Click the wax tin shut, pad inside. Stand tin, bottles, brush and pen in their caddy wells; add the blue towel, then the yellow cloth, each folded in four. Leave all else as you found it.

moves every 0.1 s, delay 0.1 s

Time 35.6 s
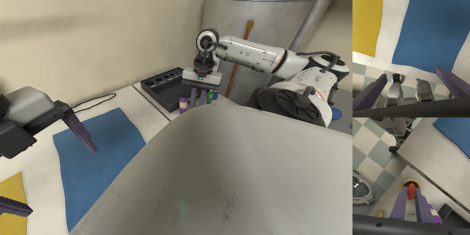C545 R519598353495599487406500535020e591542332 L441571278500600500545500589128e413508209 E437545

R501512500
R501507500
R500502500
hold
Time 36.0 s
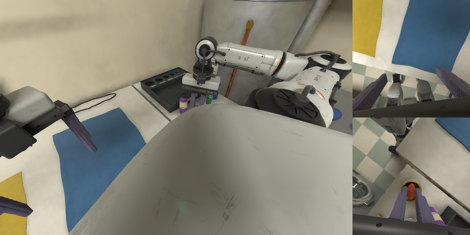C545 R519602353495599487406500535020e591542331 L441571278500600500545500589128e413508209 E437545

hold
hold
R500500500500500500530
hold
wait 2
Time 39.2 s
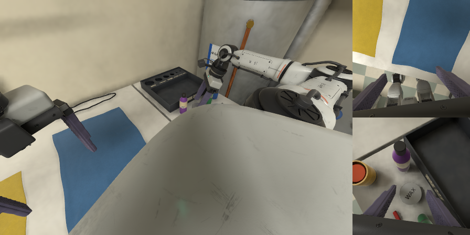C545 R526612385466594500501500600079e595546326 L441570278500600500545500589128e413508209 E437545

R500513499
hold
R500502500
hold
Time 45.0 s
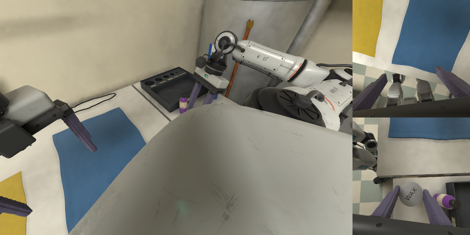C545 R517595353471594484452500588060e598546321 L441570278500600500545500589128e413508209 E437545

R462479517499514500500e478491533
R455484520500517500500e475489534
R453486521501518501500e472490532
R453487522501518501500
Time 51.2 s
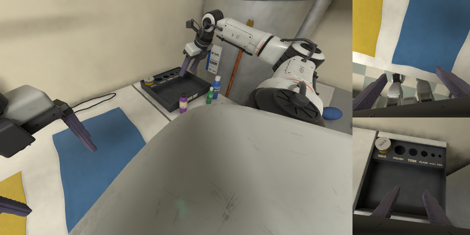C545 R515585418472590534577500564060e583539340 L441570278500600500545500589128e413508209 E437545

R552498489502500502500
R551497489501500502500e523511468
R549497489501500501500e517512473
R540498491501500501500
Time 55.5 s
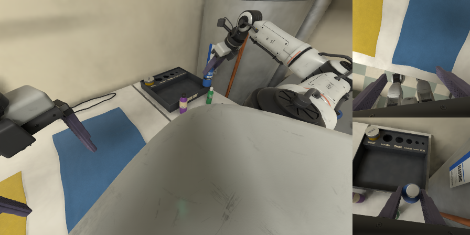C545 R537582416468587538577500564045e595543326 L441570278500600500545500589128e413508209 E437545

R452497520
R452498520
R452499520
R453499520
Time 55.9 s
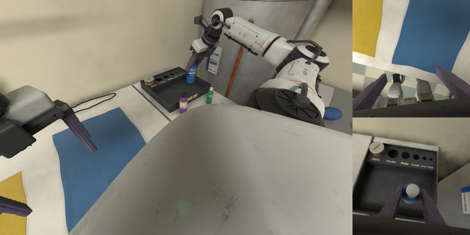C545 R516581425468587538577500564045e583539340 L441570278500600500545500589128e413508209 E437545

R453498520
R452498519
R452498519
R452497520
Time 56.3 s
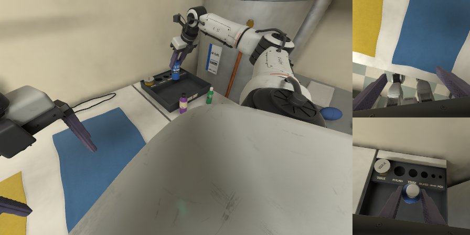C545 R494581434468587538577500564045e566535351 L441570278500600500545500589128e413508209 E437545

R453498520
R455499519e450491511
R466503514
R480504509
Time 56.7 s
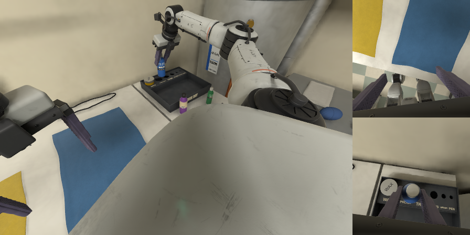C545 R474581442468587538577501564045e544532358 L441570278500600500545500589128e413507209 E437545

R492505505
hold
hold
hold
hold
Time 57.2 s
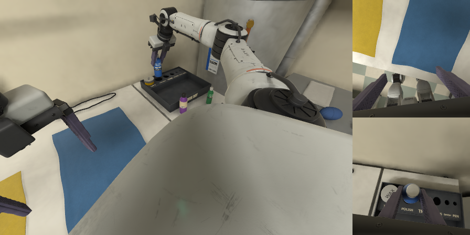C545 R470583444468587538577500564045e538531359 L441570278500600500545500589128e413507209 E437545

hold
R500498500
hold
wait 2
R500506499
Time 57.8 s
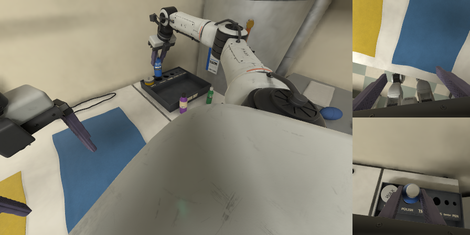C545 R470583444468587538577500564045e538531359 L441570278500600500545500589128e413507209 E437545

R500512500
R500513500
R500511500
R500509500
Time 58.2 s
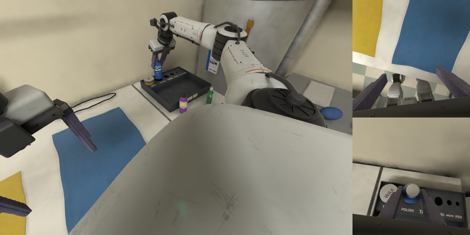C545 R470587444468587538577500564045e538532359 L441570278500600500545500589128e413507209 E437545

R501510500
R501513500
R500516500
R500517500
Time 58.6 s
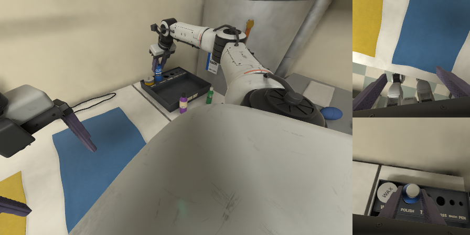C545 R470593444468587538577500564045e538534359 L441570278500600500545500589128e413507209 E437545

R500514500
R500508499
hold
R500500500
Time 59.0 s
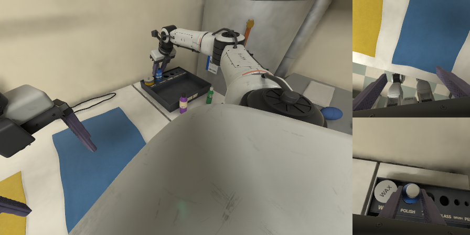C545 R470598444468587538577500564045e538536359 L441570278500600500545500589128e413507209 E437545

hold
R500500500500500500510
R500500500500500500504
hold
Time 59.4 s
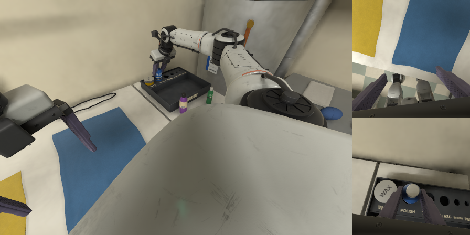C545 R470598444468587538577500564045e538536359 L441570278500600500545500589128e413507209 E437545

hold
hold
hold
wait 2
R505490494
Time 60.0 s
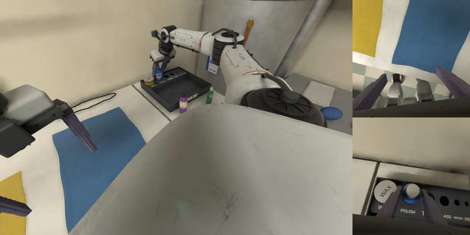C545 R470598444468587538577500564049e538536359 L441570278500600500545500589128e413507209 E437545

R510481487500500500503
R516478476501497501500
R520480466501494502500
R522487460501491502500
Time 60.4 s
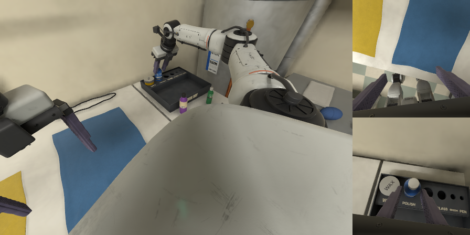C545 R474592438467586539576500565049e548534357 L441570278500600500545500589128e413508209 E437545

R522494457501489503500
R522497455501488503500
R523498455501488503500
R523498455501488503500
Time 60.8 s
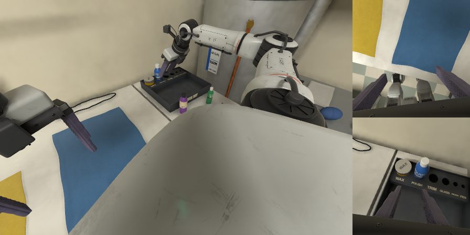C545 R484588419458584536566500575052e571536349 L441570278500600500545500589128e413508209 E437545

R523498454501489503500e540508466
R523498454501489503500e535511465
R522498454501488503500
R522499455501488503500
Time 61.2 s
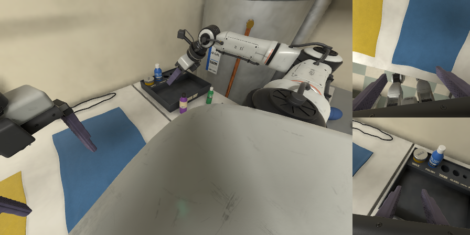C545 R495587400449580531553500585052e589540334 L441570278500600500545500589128e413508209 E437545

R522499457501488503500
R518498465501490503500e519512465
R512498475500493502500
R506499487
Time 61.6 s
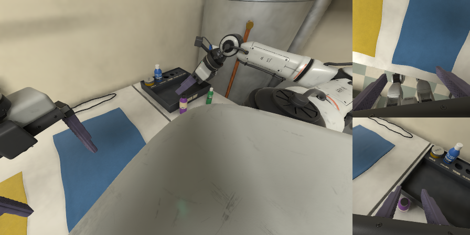C545 R504586382441577525538500592052e601544317 L441571278500600500545500589128e413508209 E437545

R502500497500499500500
hold
hold
hold
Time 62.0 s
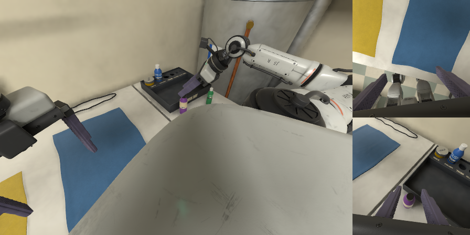C545 R506586378440576523535500594052e602545313 L441571278500600500545500589128e413508209 E437545

hold
R500510500
R500520500
R500525500
R501527500e500506498
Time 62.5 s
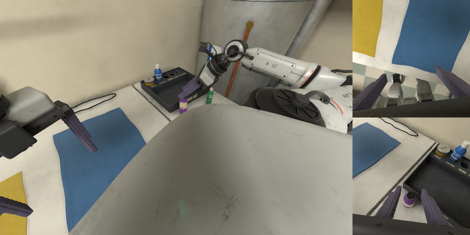C545 R506590378440577523535500594052e602545313 L441571278500600500545500589128e413508209 E437545

R501525499
R500520500
R500511500
hold
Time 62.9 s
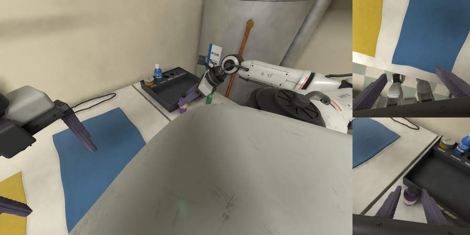C545 R506601378440576523535500594052e602547312 L441570278500600500545500589128e413508209 E437545

hold
R500500500500500500460
R500501500500500500460
R500500500500500500460
hold
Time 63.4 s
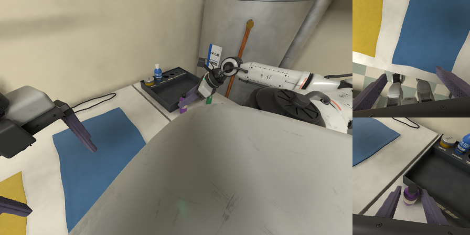C545 R506602378440576523535500594052e602547312 L441570278500600500545500589128e413508209 E437545

hold
R500500500500500500464
hold
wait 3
R500488500
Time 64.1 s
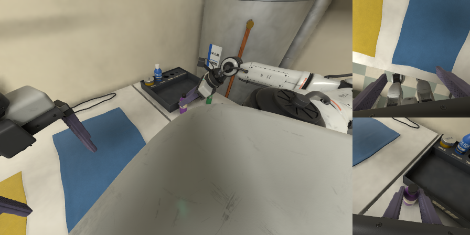C545 R506602378440576523535500594035e602547312 L441570278500600500545500589128e413508209 E437545

R500474501
R498463506500501500500e497497507
R494459515500503500500e493496516
R489471531500506500500e487491528
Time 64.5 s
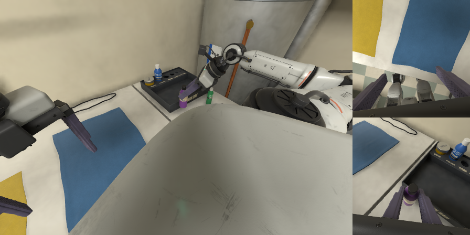C545 R505589380440577524537500593035e602545314 L441570278500600500545500589128e413508209 E437545

R485488545500509500500e481492535
R483496551500510501500
R483498552501511501500
R484500552501511500500
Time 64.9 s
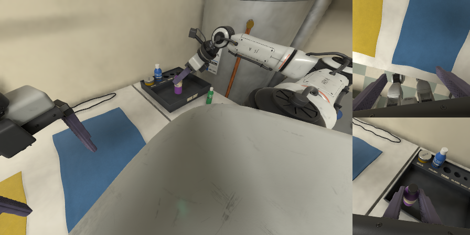C545 R499583399443577530548501588035e594542328 L441570278500600500545500589128e413508209 E437545

R484499552501511500500
R484499552501511500500
R484499552501511500500
R484499552501511500500
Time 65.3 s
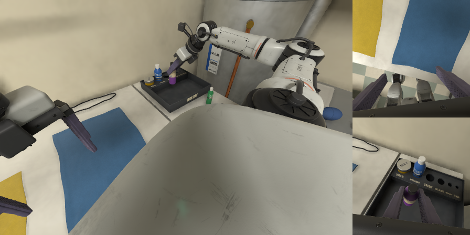C545 R491583422449577538561501579035e581538342 L441570278500600500545500589128e413508209 E437545

R484498552502511500500
R485498552502511500500
R486500549501510499500
R490504537501508499500
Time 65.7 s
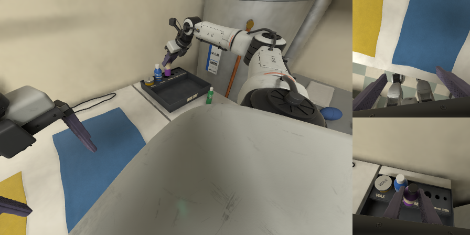C545 R484583445456577546573501568035e562535353 L441570278500600500545500589128e413508209 E437545

R494507524502505500500
R499505512502503500500
hold
hold
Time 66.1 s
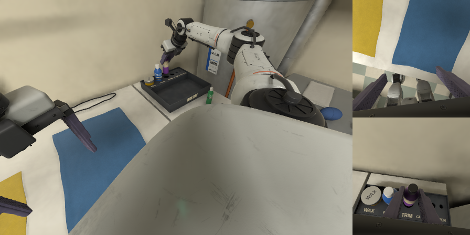C545 R481585453459577550577500563035e550535357 L441570278500600500545500589128e413508209 E437545

hold
R500507501
R499513501
R499513500
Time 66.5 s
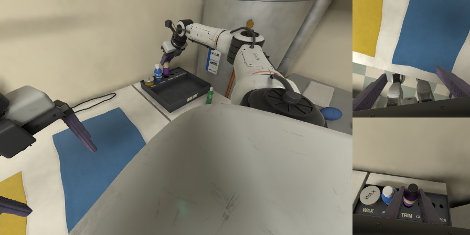C545 R481587454459577550577500563035e550535357 L441570278500600500545500589128e413508209 E437545

R500510499
R501510499
R501511500
R500513500
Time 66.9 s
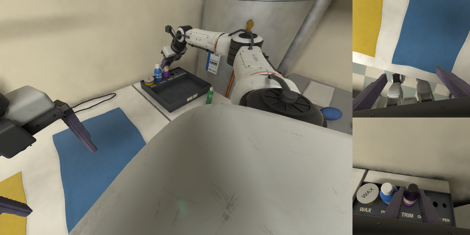C545 R481592453459576550577500563035e550536357 L441570278500600500545500589128e413508209 E437545

R500516500
R500516500
R500515500
R500509500
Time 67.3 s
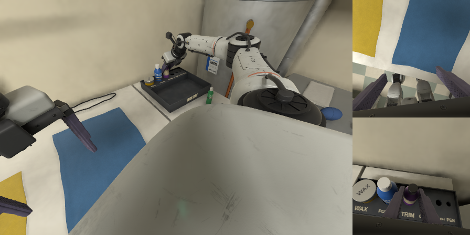C545 R481599453459576550577500563035e549537357 L441570278500600500545500589128e413508209 E437545

hold
hold
R500499500500500500510
R500500500500500500506
hold
